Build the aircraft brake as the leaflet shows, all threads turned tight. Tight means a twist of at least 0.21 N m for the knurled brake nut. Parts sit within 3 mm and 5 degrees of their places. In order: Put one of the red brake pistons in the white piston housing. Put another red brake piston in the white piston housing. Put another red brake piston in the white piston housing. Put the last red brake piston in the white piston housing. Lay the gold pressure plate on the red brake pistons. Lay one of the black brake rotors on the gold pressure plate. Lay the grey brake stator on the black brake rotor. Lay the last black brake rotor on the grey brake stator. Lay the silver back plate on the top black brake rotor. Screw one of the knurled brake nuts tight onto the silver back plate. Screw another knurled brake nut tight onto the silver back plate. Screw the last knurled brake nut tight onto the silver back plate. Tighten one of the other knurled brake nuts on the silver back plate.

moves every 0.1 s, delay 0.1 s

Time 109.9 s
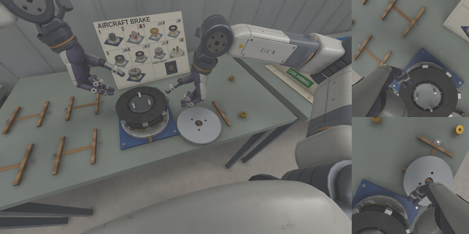C553 R504585334423564491563577509069t515504625i523588626m506589625r490540566l478539560e604545321 L456567331575565511564424507069t515496624i523411625m506412625r490460566l479461560e385518263 E483553

R529508509500483500500 L557500476500481499500
R529508508500483500500 L556500476500481500500
R529507508500483500500 L556501476500481500500
R528508509500483499500e514501487 L556504476499481499500
R528508509500483499500 L554513477499481499500
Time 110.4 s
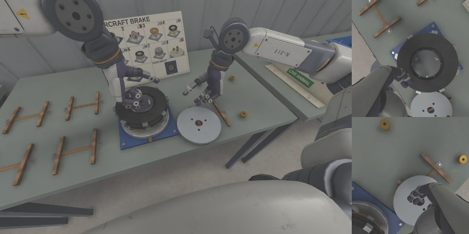C553 R518588338429564470558577526070t515504625i523589626m506589625r490540566l478539560e613549313 L483567321568565534559424527070t515496624i523411625m506411625r490460566l479461560e398506268 E483553

R528508508500484499500 L549524479499482499500
R528508508500484500500 L540538483500484499500e550486516
R528508508500484500500 L531546487500486499500
R525508508500484499500 L523549490500488500500
R522508507500486499500 L518545492499490500500
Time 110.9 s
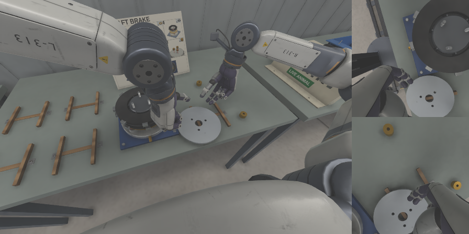C553 R533592341441564451549577541070t515504625i523589626m506589625r490540566l478539560e618550308 L505581312557564552548423543070t515496624i523411625m506411625r490460566l479461560e422497276 E483553

R515508505500491499500 L511534495499493500500
R509508503500495500500 L505523498e513509510
R503506501 L501511499e502508507
hold
hold
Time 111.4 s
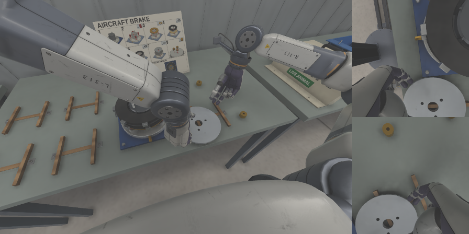C553 R540596343449564443543577548070t515504625i523589626m506589625r490540566l478539560e619551307 L510596310551565556543424548070t515496624i523411625m506411625r490460566l479461560e434500282 E483553

L500500500
hold
R500502500 L500503500
R499506499 L500507501e499507505
R499514498 L501514501e499514510
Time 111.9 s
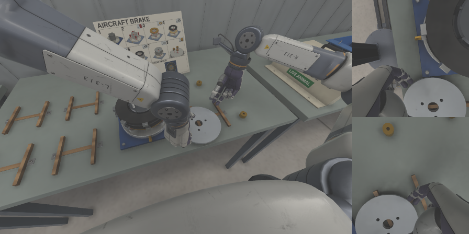C553 R540596343449564443543576548070t515504625i523589626m506589625r490540566l478539560e619551307 L510596310551565556543424548070t515496624i523411625m506411625r490460566l479461560e434500283 E483553

R498521498 L502521503501500499500e499523515
R499523498 L502523503e499525516
R499519499 L501519503e498522513
R499512498 L501511502e498516509
L501505502e497513506
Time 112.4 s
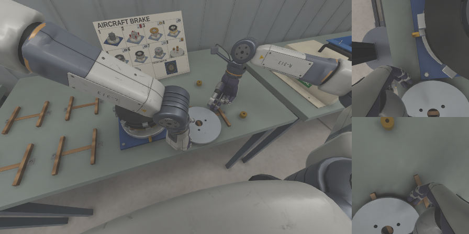C553 R539605342449564443543577548070t515504625i523589626m506589625r490540566l478539560e620553306 L511605311552564557543423548070t515496624i523411625m506411625r490460566l479461560e433510289 E483553

R497501497 L503501503e497511505
R496500496 L503500504e497512505
R494500494 L505499506e498511505
R493500493 L507500507e500513506
R493499492 L508500508e501513506
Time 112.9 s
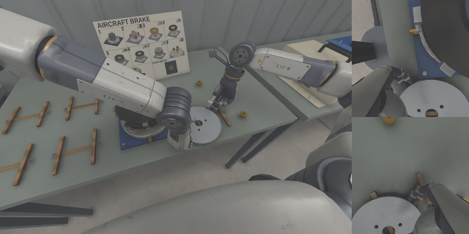C553 R538606340449564443543576548070t515504625i524589626m506589625r490540566l478539560e619553306 L512606313552564557543423548070t515496624i523411625m506411625r490460566l479461560e431516292 E483553

R492500492i500499500 L508500508e501514506
R493501492i500496500m500497500 L507500508i500504501e501512505
Ri500494500m500495500 Li500506501m501505501
R495503494i500492501m500493501 Li500508501
R495504494498499502500i499491501m500492501 Li499510501m501508501
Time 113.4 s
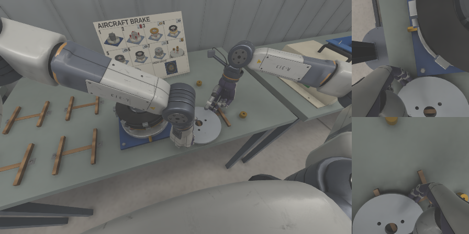C553 R536605339449566445545575549075t515504625i524595625m506595624r490540566l478539560e619553307 L514606314550566556544425549076t515496624i524405625m506405625r490460566l479461560e431521294 E483553

Ri499490501m500491501 Li499511501m500509501
Ri499489501m500490501 Li499511501m500510500
Ri499488501m500489501 Li499512501
Ri499487501 Li499513501m500511500
R495502494i499487501m500488501 L505499507i498514501m500511501
R494496494i499487501 L505493507i498514501m500511501e497505501
R494487493i499486501m499488501 L505485507i498515501m500512501e491508501
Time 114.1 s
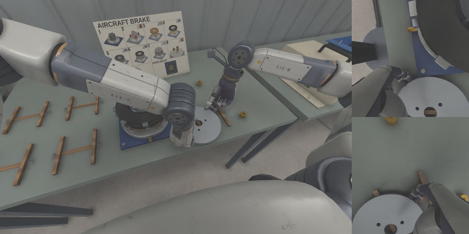C553 R537606339449567446545574550073t515504625i524593625m507592625r490540566l478539560e619553307 L514606314550567555545425549074t515496624i524407625m507407625r490460566l479461560e431521294 E483553

R491473493497502502500i499485501m499487500 L500471508503503497500e484500496
R488461491497504502500i499484501m499485500 L495458509503505497500i499517501m500515500e479490491
R485452491498506503500 L491449511503507498500i499518501
R484450491498506503500i499483500m500484499 L490447511503508497500m499516499
R483451491498507503500i499483500 L489447512503509497500i498519501m499516499
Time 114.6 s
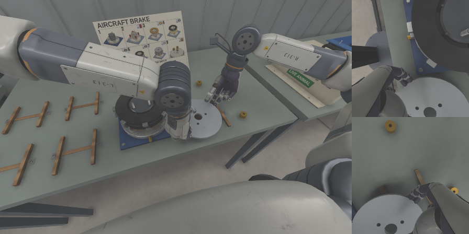C553 R535592339446567449548574547073t515504625i524593625m506593626r490540566l478539560e619550307 L510593315553567552547426547074t515496624i524407625m507407626r490460566l479461560e423519291 E483553

R479452491497508502500i499482500m500484499 L486449513503509497500i498519500m499517499
R471458491497510503500m500484499e484484515 L477455515503511497500i498520500
R462466492497511503500i499482500e479484519 L468463517503513496500m500517499
R452478492498513503500m500484499e476485521 L459475519503515496500i498520500
R446488493498513503500m500483499 L454486521503515496500
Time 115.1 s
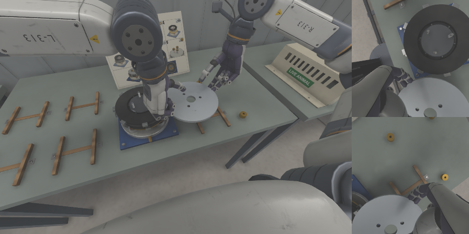C553 R526571338438567459555574538072t515504625i524591625m506591625r490540566l478539560e613543313 L498571318561567542555426539072t515496624i524408625m505409625r490460566l479461560e408515282 E483553

R443496493498513504500i498481500 L452495521502515496500i499520500m501516499
R443500493498513504500 L453498520503515496500i499521499m501517498
R442503493498514504500m500483499 L454502519503515496500
R442505493499514504500i498480500m500483499 L455504518503515496500
R442507493499514505500e461493520 L457506518502515496500i498520500e478518483
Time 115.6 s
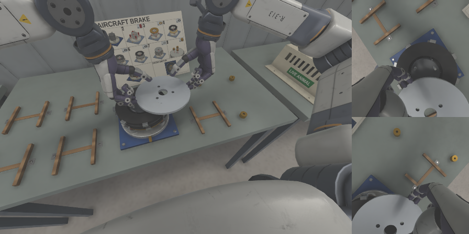C553 R504568338431568474563574524072t515504625i524591625m506591625r490540566l478539560e598537323 L472568325569567526562426525070t515496624i524410625m506411625r490460566l479461560e389524271 E483553

R446508494499512505500m500482499e463493516 L463508516502514496500
R458509495499508505500 L478509511502510497500
R472509496499504505500i499480500 L494510506502506497500m500514499
R484506496
R489502497500500505500 L512502501501502496500m500514500
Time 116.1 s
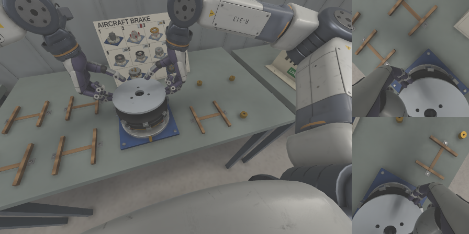C553 R487573337427568487566574512070t515504625i524590625m506589625r490540566l478539560e584535329 L452572330573567514566426514070t515496624i524411625m506412625r490460566l479461560e382531264 E483553

Ri498480499
hold
hold
Rm500485498 Li498520499m500514499
hold
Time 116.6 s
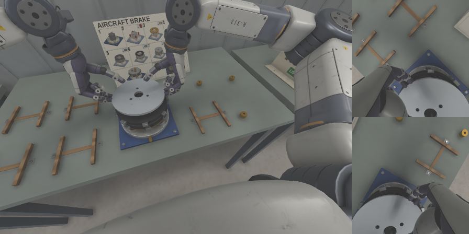C553 R486574337427567487566574512069t515504625i524589625m506588625r490540566l478539560e584535330 L451573331573567514566426513070t515496624i524411625m506411625r490460566l479461560e381531264 E483553

hold
R490500496500500504500i498482499m500486499 L513501500502502495500
R490504495 L513505501
R489510496m500487499 L513511501
R489514497 L513515501m501513499
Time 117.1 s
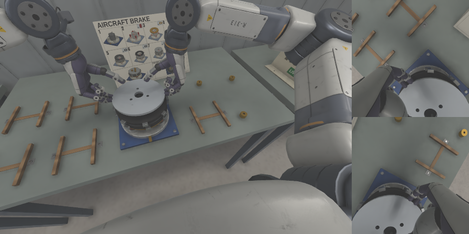C553 R486574337427568488567574511069t515504625i524588625m506588625r490540566l478539560e584535330 L451574331573567514566426513070t515496624i524411625m506411625r490460566l479461560e381532264 E483553

R489514498 L513515500
R490513497m500487500 L513513500
R489510496i499483500m500488500 L513511500
R489508496 L513508500m500512500
hold
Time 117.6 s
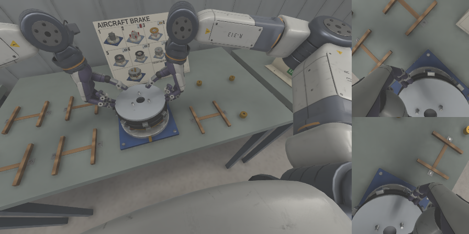C553 R486581337427568488567574511070t515504625i524589625m506589625r490540566l478539560e584538330 L451581331573567514566426512070t515496624i524411625m507411625r490460566l479461560e380535264 E483553

R489503497 Li497518500
Rm500488499 Li497517500
Rm500489499 Lm500511500
Rt500503500i499488500m500492499 L513502500m500510500
R494502498t500502500i500495500m500496500 L511502500i498516500
R500502499t500507500m500495500r500500499l501500499 L508502499
R508500501m500495500r500500498l501500498 L506502499i498515500m500509500
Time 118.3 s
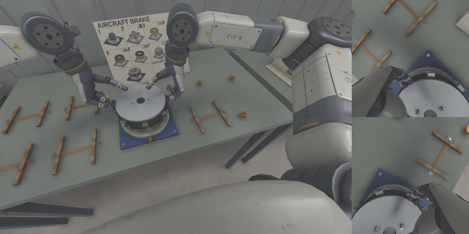C553 R486581337427568489567574512067t515506625i524588625m506588625r490540566l478539560e584539330 L451582331573567514566426512068t515496624i523413625m506413625r490460566l479461560e380535265 E483553

R516496502i499496501m500496500 L504501499i498512499m500506499
R521494507502496502500r500500498 L502499499
R522495513506492500500t500506500i500494500m500495500l500500499 L499497498i499507499m500501499
R519500518510487499500t500507499m500494499l500500499 L496496498i500505500m501499500
R516504520512485498500t500501500i500500499m500499500r500500502l500500502 L493496498i500503500m501498500
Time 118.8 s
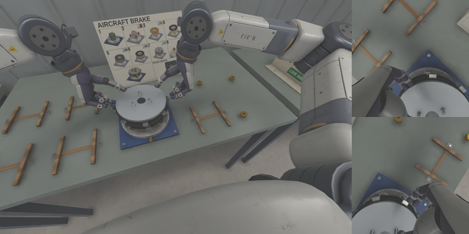C553 R493580339426566486564575517056t515512625i523582626m506583625r490540564l479539558e592540327 L450582330575565514564424511062t515496624i522419625m506418625r490460566l479461560e378536263 E483553

R515508521513484497500t500499500i500500499m500499500l500500502 L491495497i500499500m500494500
R515509522513484497500i500501500 L490494496i501490500m500494500
R515509522513483497500i500499500r500500501 L489492495i501489500m499495500
R515509522513483496500e511503494 L489490493500499500500
R515509522513483496500e509500494 L489489492i501496500m500499500
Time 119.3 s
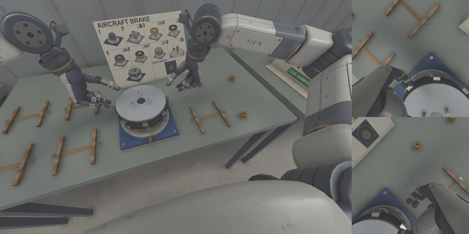C553 R501583349433572482557566549050t515514624i524580625m506580625r490540566l479539559e598543324 L446579329576564513563423511067t515496624i523415625m507412625r490460566l479461560e376536259 E483553

R515509522513484495500 L488488491500498500500
R516509522512484495500 L486488489
R515508522512483495500 L485487487500498500500
R515508522512483494500 L484487486500498500500
R514508521512483493500 L483486485500497500500e493494481
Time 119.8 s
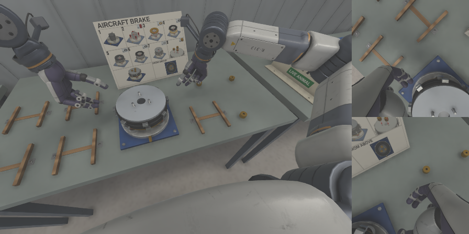C553 R509588360445581480543548576050t515514624i524580625m506580625r490540566l479539559e603544321 L439574324575564516563423513070t515496624i524411625m506411625r490460566l479461560e372535252 E483553

R514509521511484493500 L483486485
R515509521511484492500 L483486485500498500500
R515509521511484492500 L483486485500497501500
R514509521510483492500 L483486485499497501500
R514509521510483492500 L483487485499498500500
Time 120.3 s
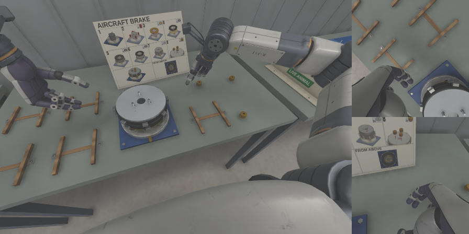C553 R516593371461590483524528593050t515514624i524580625m506580625r490540566l479539559e605546320 L431567317574564519562423515070t515496624i524411625m506411625r490460566l479461560e369534242 E483553

R514508521509483491500 L484488486500498500500
R514508521509483490500 L485488487500498500500
R514509521509483490500 L486488487500498500500
R514510521509484490500 L487489488500498500500
R515510521508484490500 L488490490500498500500
